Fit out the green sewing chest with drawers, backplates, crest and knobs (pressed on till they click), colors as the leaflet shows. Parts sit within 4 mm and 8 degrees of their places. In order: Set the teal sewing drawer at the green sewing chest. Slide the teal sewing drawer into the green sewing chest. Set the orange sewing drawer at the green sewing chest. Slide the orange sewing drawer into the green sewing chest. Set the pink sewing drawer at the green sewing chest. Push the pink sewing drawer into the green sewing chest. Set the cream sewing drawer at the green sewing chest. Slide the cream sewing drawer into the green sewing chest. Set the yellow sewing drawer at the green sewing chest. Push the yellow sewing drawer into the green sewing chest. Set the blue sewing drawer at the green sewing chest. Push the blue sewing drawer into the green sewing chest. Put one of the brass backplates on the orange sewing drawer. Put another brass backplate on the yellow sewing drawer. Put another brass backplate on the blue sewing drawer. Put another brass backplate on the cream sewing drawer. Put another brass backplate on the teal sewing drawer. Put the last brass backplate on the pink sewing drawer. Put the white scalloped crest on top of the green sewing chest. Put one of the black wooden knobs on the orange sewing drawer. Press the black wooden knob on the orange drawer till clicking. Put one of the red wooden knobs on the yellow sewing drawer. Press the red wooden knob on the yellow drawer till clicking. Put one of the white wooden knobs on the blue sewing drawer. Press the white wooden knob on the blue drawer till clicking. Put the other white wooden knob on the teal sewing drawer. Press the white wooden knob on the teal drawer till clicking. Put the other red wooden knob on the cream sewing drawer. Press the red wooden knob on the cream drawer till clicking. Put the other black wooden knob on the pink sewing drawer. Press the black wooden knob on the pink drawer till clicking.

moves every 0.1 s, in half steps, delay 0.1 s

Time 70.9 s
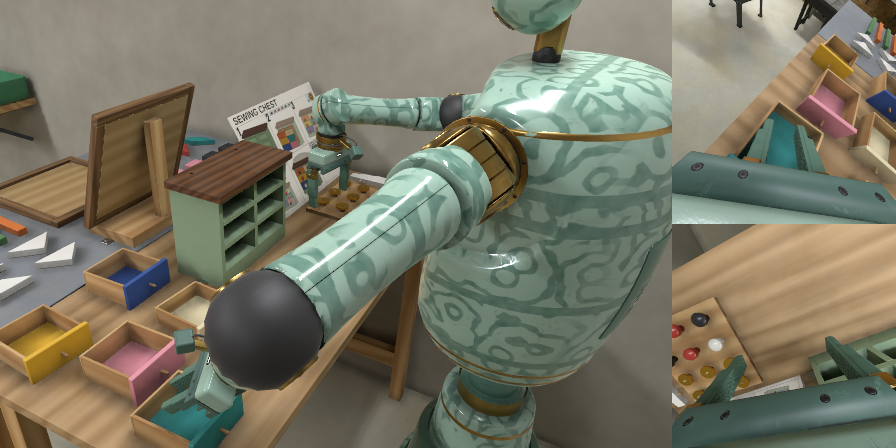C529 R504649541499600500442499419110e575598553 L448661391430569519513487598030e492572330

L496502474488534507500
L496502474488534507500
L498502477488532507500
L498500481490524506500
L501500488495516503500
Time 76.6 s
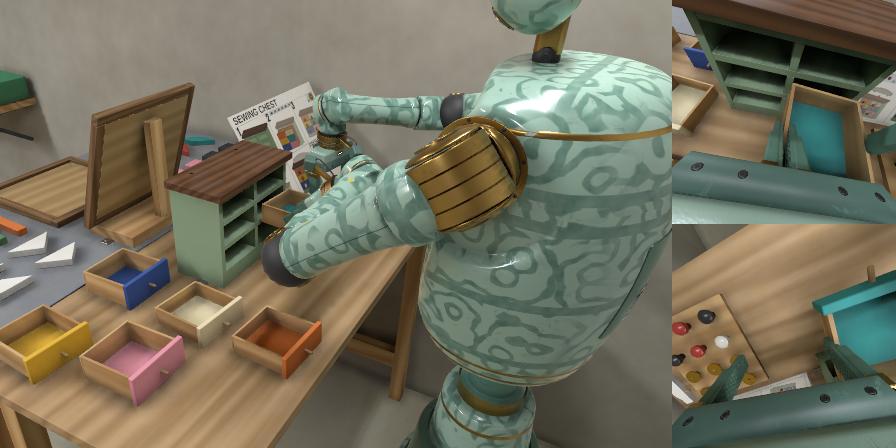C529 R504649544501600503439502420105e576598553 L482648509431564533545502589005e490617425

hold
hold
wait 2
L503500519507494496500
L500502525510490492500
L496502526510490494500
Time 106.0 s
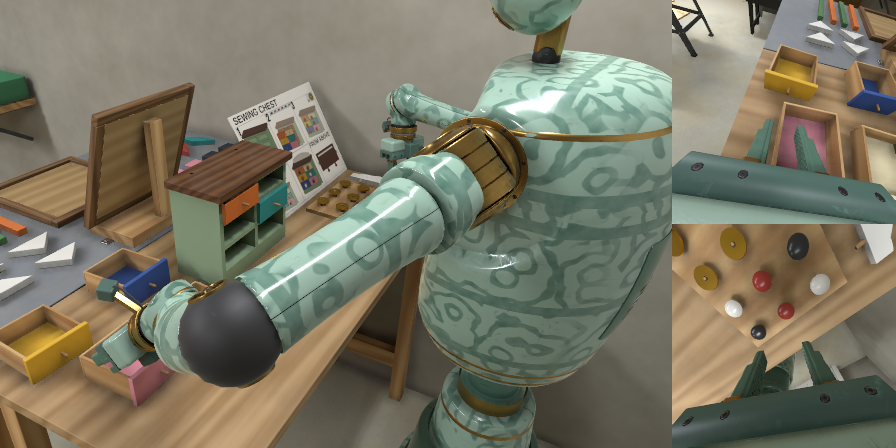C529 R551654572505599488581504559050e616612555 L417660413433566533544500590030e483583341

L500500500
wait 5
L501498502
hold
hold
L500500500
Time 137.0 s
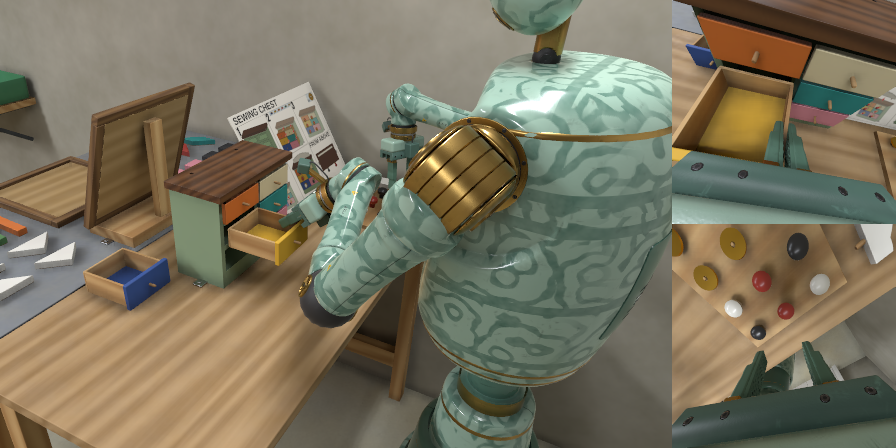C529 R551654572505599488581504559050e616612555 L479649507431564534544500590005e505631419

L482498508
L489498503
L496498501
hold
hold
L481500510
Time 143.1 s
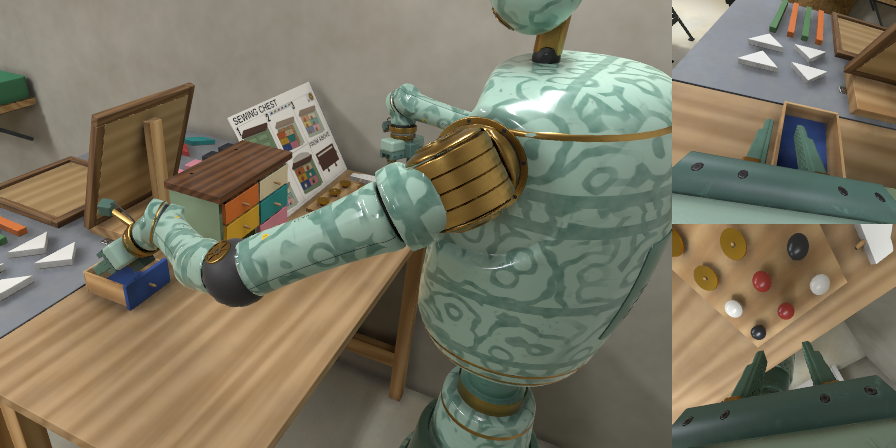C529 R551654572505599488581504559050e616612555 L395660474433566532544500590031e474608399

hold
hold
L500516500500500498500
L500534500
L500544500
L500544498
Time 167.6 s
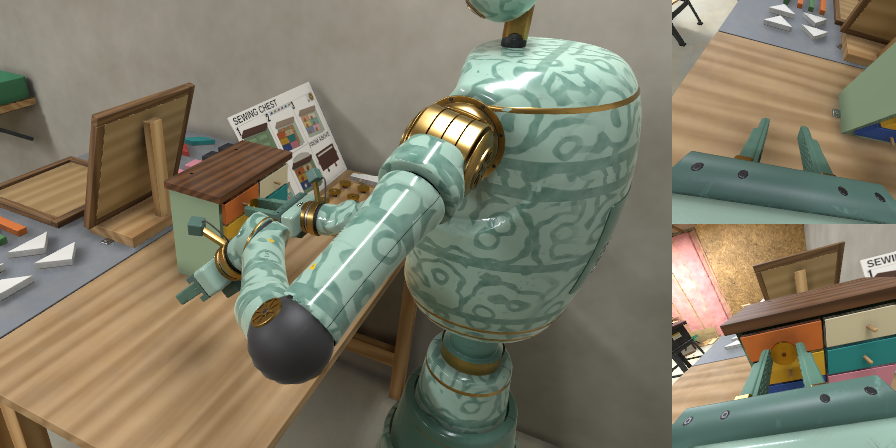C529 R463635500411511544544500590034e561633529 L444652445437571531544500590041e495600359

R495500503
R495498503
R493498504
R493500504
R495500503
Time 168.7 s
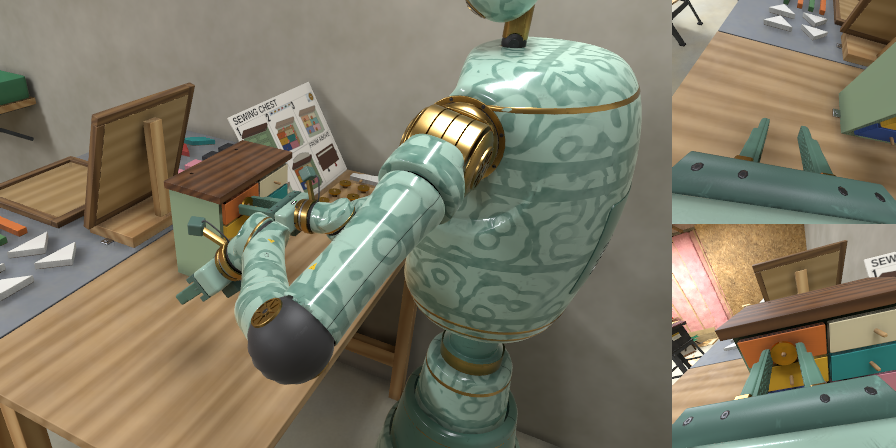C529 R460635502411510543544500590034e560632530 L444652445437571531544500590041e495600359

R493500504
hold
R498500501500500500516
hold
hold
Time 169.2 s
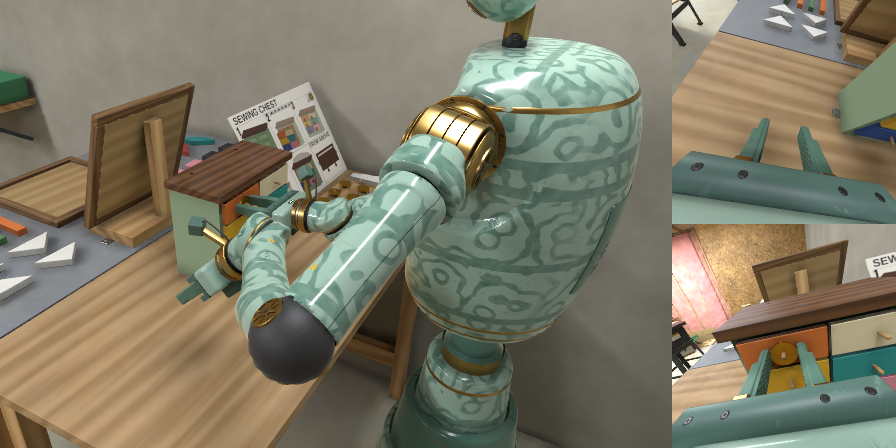C529 R459635502411510543544500590049e559631530 L444652445437571531544500590041e495600359

hold
hold
hold
R520500495499500498500
R540502487497502495500
R548506495491504485500
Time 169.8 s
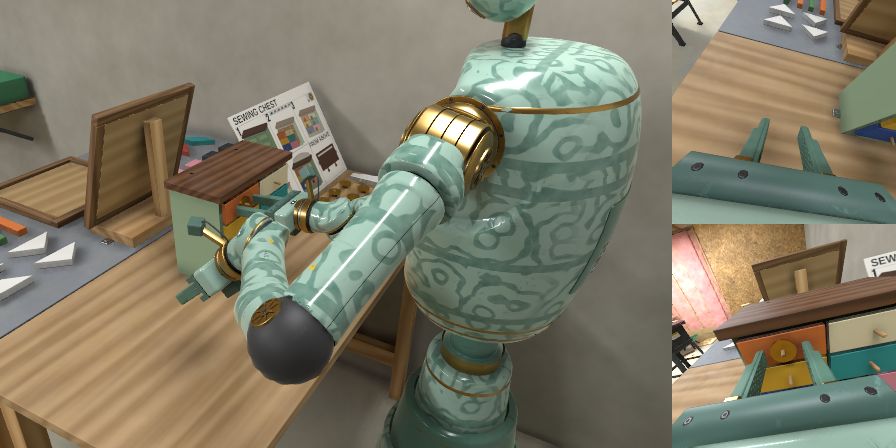C529 R463636501411512544544500590050e562633529 L444652446437571531544500590041e495600359

R546512513485506476500
R543518535481506470500e533516510
R543520552481508469500e533514516
R544522562481508469500
R547524569481508469500
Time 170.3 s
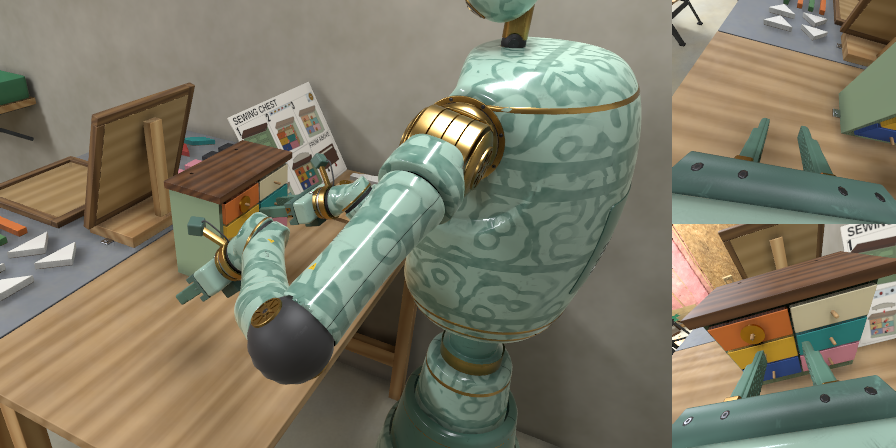C529 R475640511420541544549502587050e571638532 L444652446437571531544500590041e495600359

R545524575481508469500
R546526581479508468500
R547528586479508468500
R548528588481508469500
R548526588481506469500
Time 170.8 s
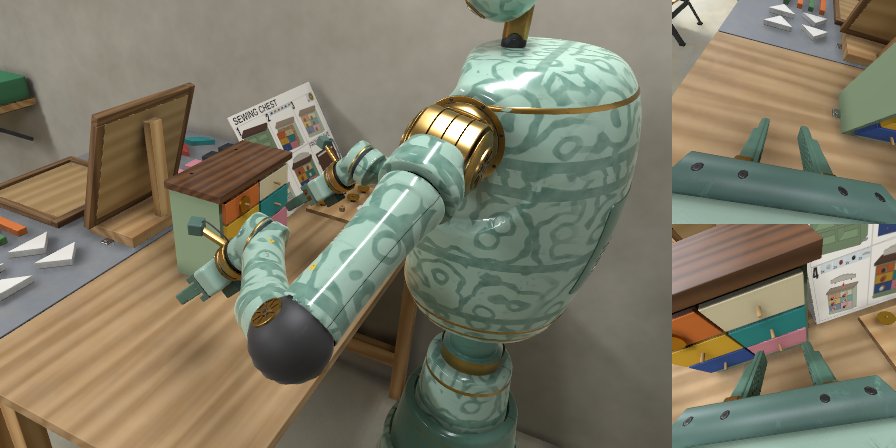C529 R487647532439569538555503583050e581640537 L444652445437571531544500590041e495600359

R550526589481506469500
R550526591479508468500
R549528592479508468500
R547528592479506468500
R549526592481506470500
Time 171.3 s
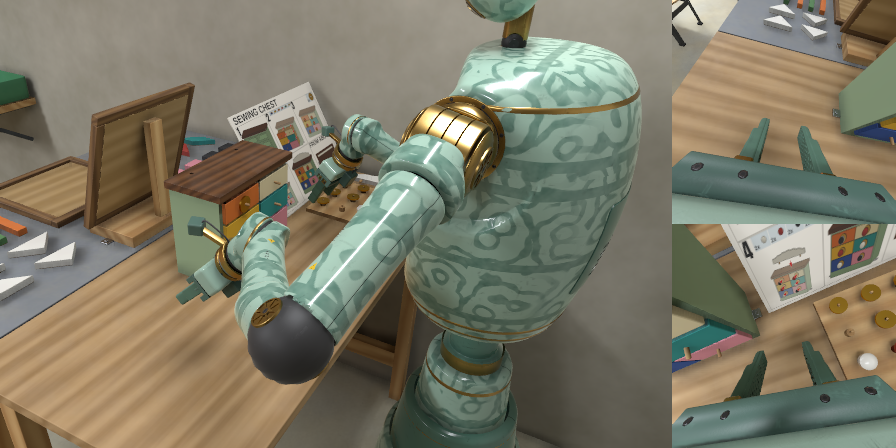C529 R500655556463589525560502580050e585639543 L444652445437571531544500590041e495600359

R550526591479506470500
R548526590479506470500
R548524588479504470500
R548524588479504470500e478476538
R547524584479504470500
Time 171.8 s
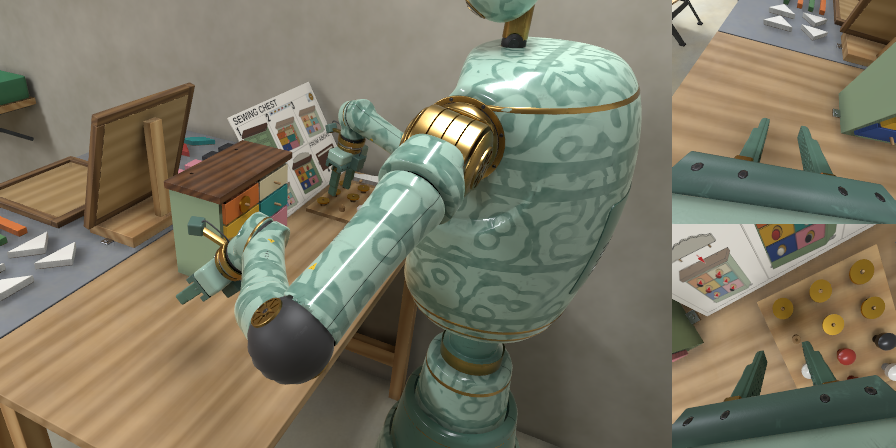C529 R513662580490599507564501577050e582634552 L444652445437571531544500590041e495600359

R545524577480504472500e483464551
R537518561485502478500e494460556
R528510546490502483500e500464549
R515504524494502492500e501480529
hold
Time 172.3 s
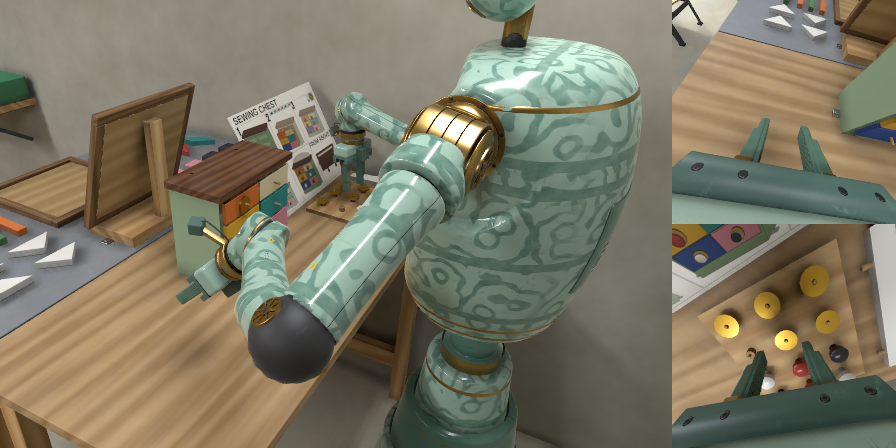C529 R522666594508599493566500575050e580626564 L444652446437571531544500590041e495600359

R500500500500500500500
hold
hold
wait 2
R502518499
R502536499
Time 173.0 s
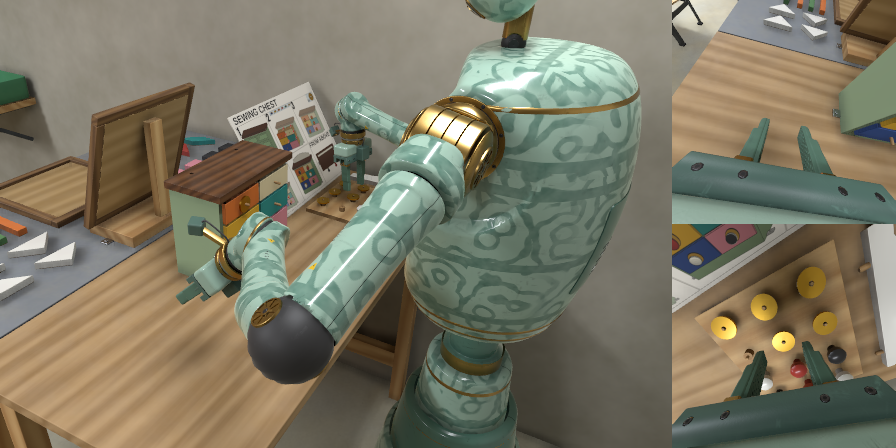C529 R521667594508599493566500575050e580626564 L444652445437571531544500590041e495600359

R502540499
R500532500502502500500
R500518500
hold
hold
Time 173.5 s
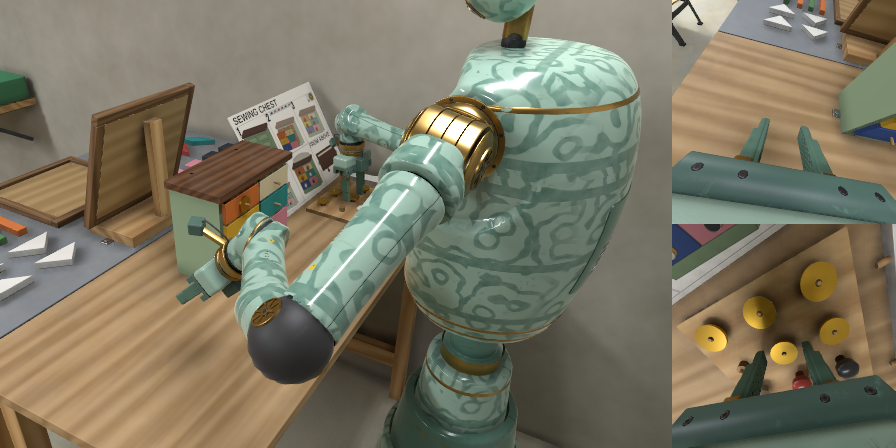C529 R522675594508599494566500575050e581627563 L444652445437571531544500590041e495600359

R500500500500500502460
R500500500500500500460
R502500500500500500460
R500498498500500500490
R502498499500500500490
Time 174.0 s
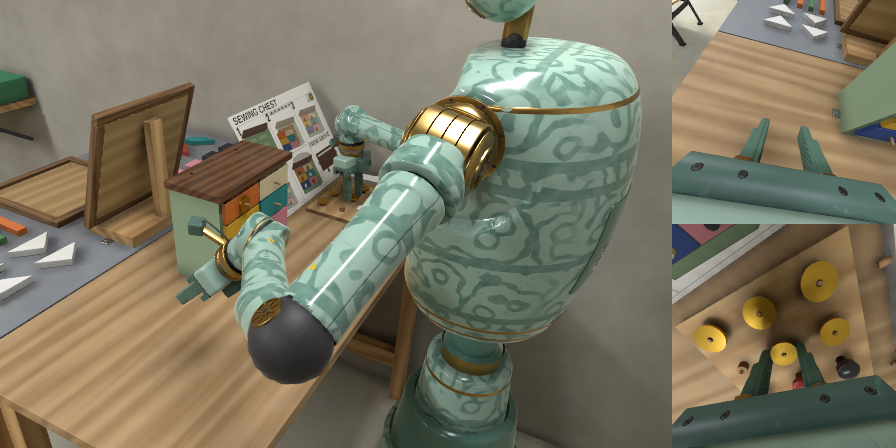C529 R522675594507600494566500575034e581627563 L444652445437571531544500590041e495600359

R500500500500500500490
R500500500
hold
hold
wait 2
R502488500
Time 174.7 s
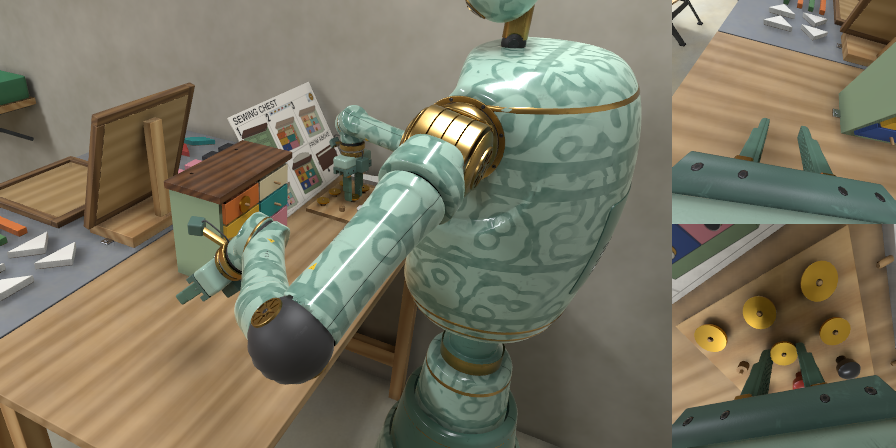C529 R522675594508600494566500575034e581627563 L444652445437571531544500590041e495600359

R500478498501500502500
R494468490506498510500
R486464480510496517500
R479464462515496524500e529524476
R471468443518496529500e531532464
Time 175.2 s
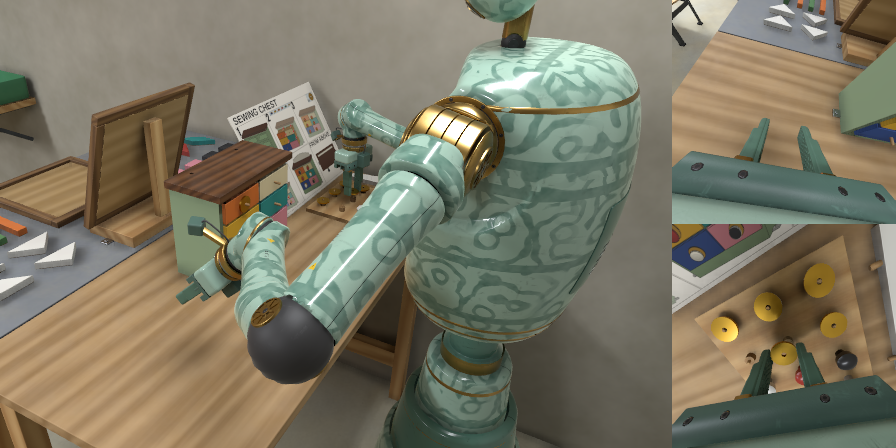C529 R520668591499600500565501576034e585630561 L444652446437571531544500590041e495600359

R464472429519494531500e530532460
R460476420519494531500e529530458
R458478413519494533500e526528455
R456480411519494533500e523526456
R455482408521494532500e519522457
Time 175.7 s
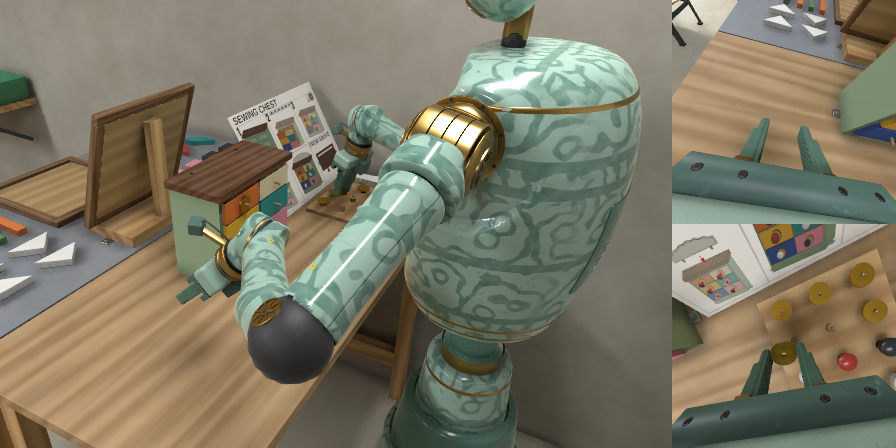C529 R510661571470594516560505580034e593638549 L444652445437571531544500590041e495600359

R453484406521494532500e514518460
R452484404520494534500e511514464
R452484404520494534500e504512466
R452484404519494531500e498510467
R450484403521494532500e490508467
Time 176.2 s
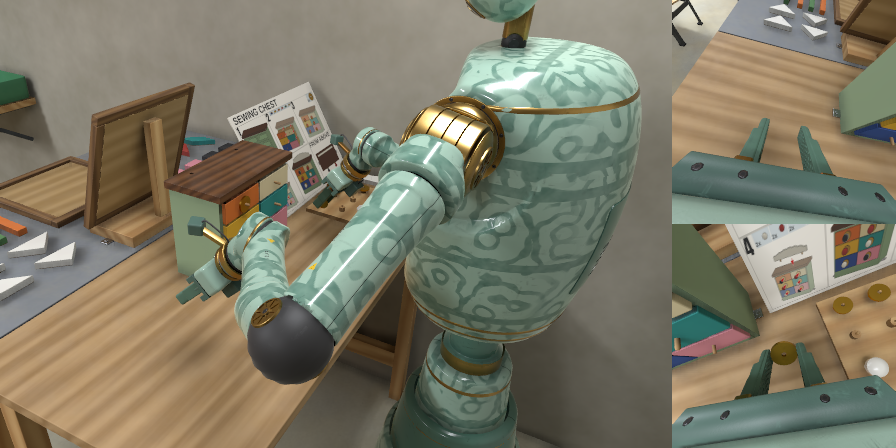C529 R497657546444576531555506584034e594642539 L444652445437571531544500590041e495600359

R450486403520494534500e485506468
R449486405520494534500
R449486407521494532500
R447486407521494532500
R445488412520494534500
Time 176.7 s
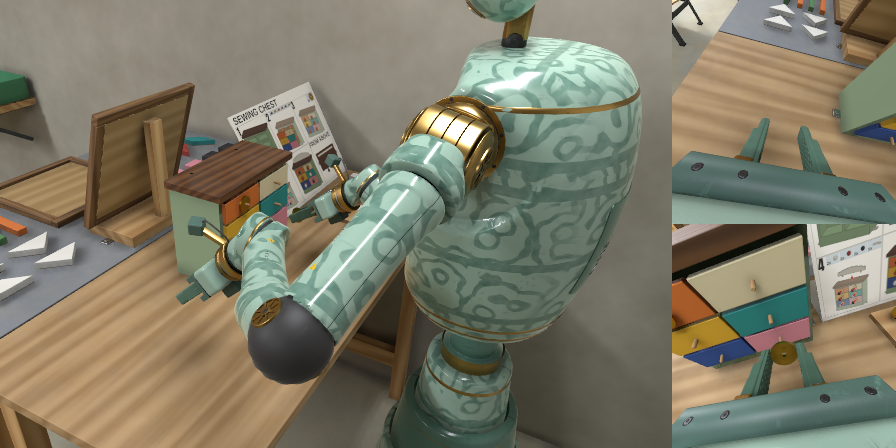C529 R483653521423550540549505587034e587643529 L444652445437571531544500590041e495600359

R446488417520496534500
R444488426521496532490
R443490439521496530490
R449492463519496525490
R461494482514498518500
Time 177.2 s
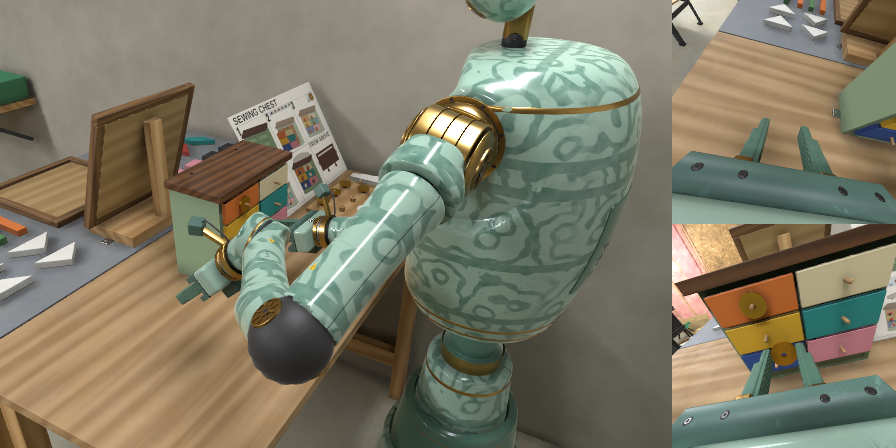C529 R468650501412518543544501590032e574640520 L444652445437571531544500590041e495600359

R478496497508500510500
hold
R500500502500500500500
R501500502
hold
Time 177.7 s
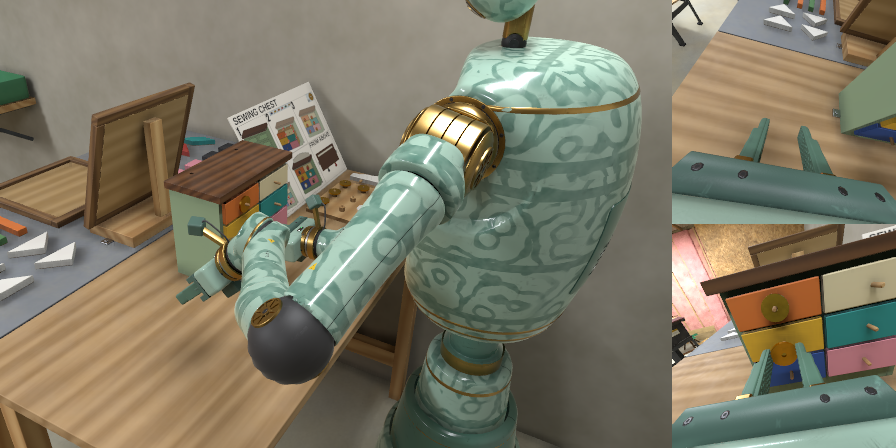C529 R464649500411510544544500590032e571639519 L444652445437571531544500590041e495600359

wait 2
R497498503
R492496506500502500500
R490496508
R493498504
R495500503
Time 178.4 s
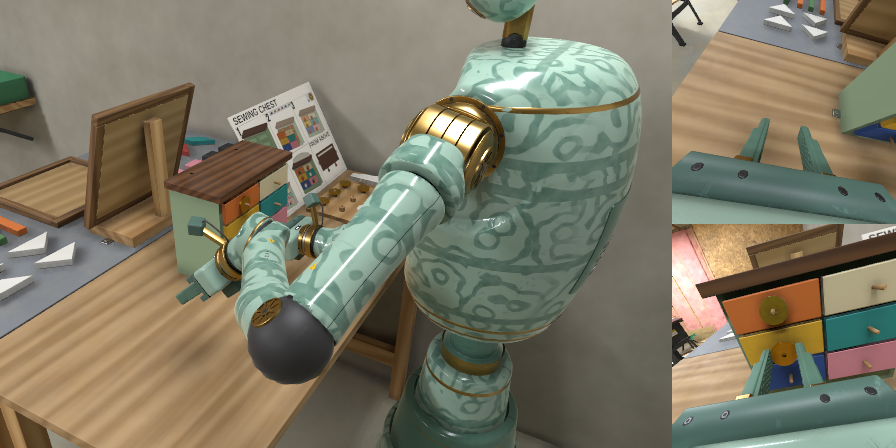C529 R462649501411510544545500589032e570638519 L444652445437571531544500590041e495600359

R495500503
R495500505
R493500504
hold
hold
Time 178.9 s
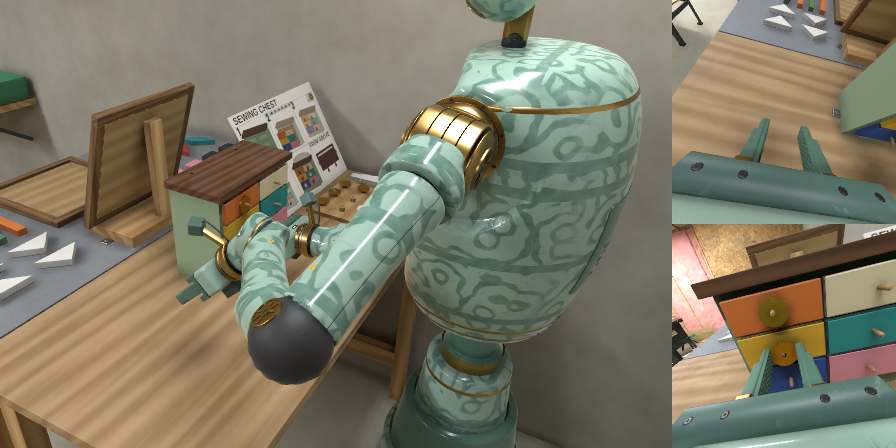C529 R461649502411510544545500590032e568638519 L444652445437571531544500590041e495600359

hold
R497500503
R492500506
R490500506
R493500504
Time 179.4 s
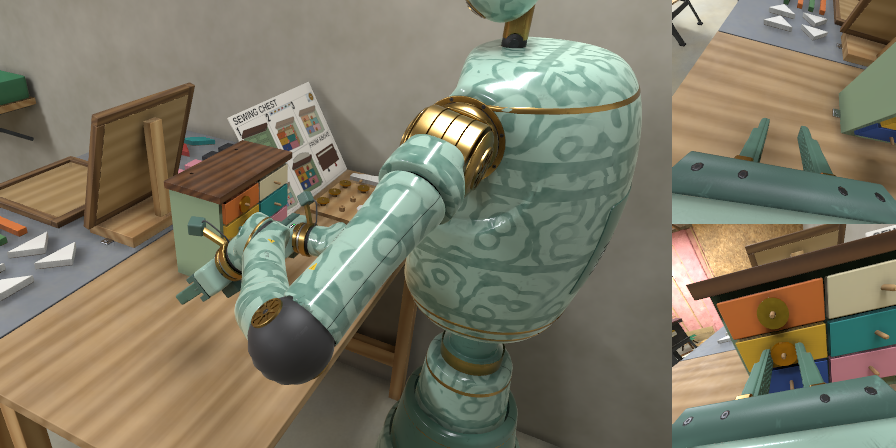C529 R459649502411510544544500590032e567637520 L444652445437571531544500590041e495600359

hold
R500500502500500500518
hold
hold
hold
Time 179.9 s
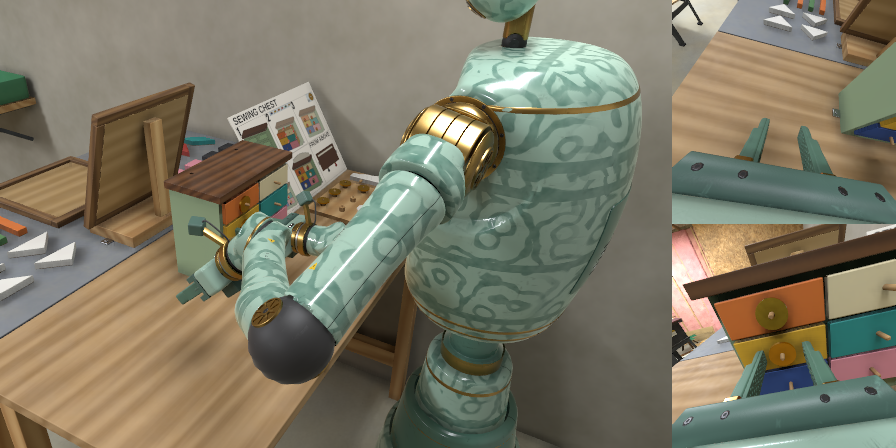C529 R459649503411510544544500590050e567637520 L444652445437571531544500590041e495600359

hold
hold
hold
hold
hold
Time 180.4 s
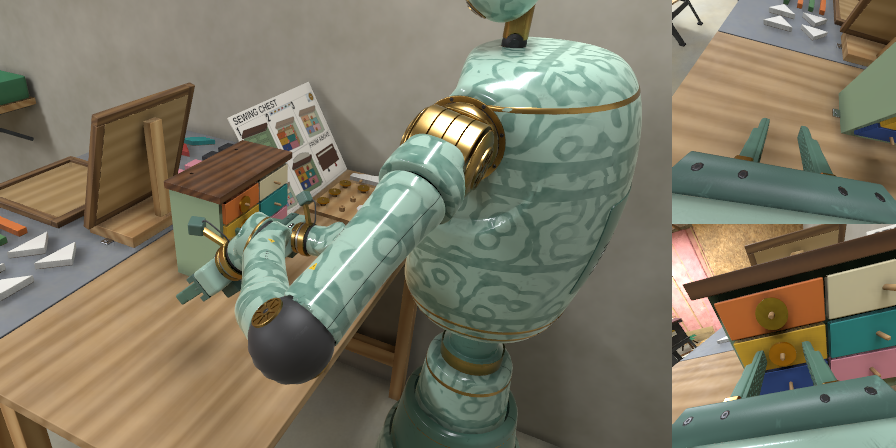C529 R459649503411510544544500590050e567637520 L444652445437571531544500590041e495600359

hold
hold
hold
hold
hold
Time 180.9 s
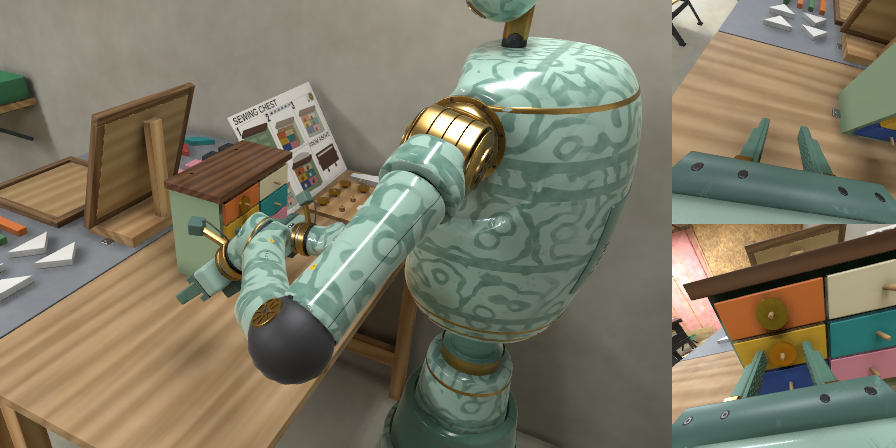C529 R459649503411510544544500590050e567637520 L444652445437571531544500590041e495600359

hold
R520498493
R544502490497500497500
R559510512491502487500
R561516546483502477500
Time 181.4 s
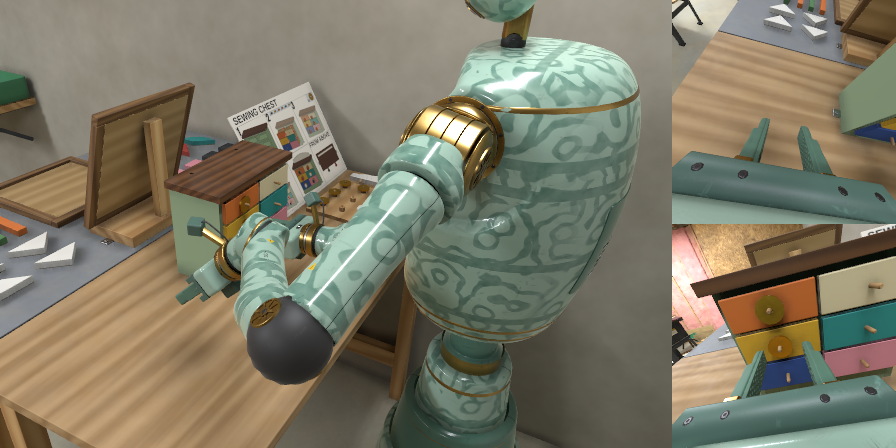C529 R467650503412515544545501589050e574640521 L444652445437571531544500590041e495600359

R557520570480504472500e556514549
R554522583479504470500
R552522589479504470500
R552520591479504470500
R549520592479504468500
